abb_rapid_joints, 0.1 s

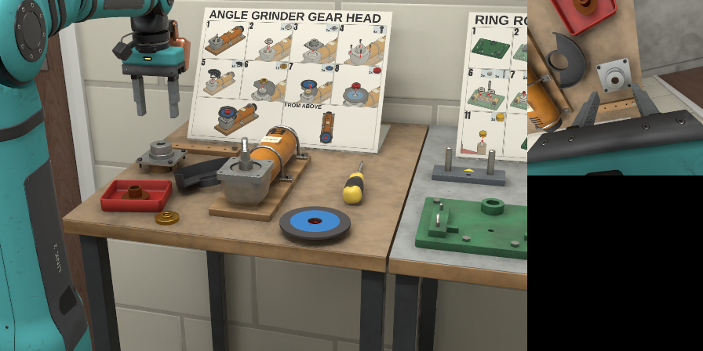R joints 8 -8 107 0 81 7, 566 -74 121, 0 0 -100, 26 97 0, 58. Camera -780 -347 532, 92 5 -38, 4 -100 -3
MoveAbsJ [8.3,-8.2,106.9,-0.1,81.3,6.6], vmax, fine, tool0;
g_MoveTo 58.1;

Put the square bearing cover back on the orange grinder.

MoveAbsJ [8.3,-7.7,111.2,-0.1,76.5,6.6], vmax, fine, tool0;
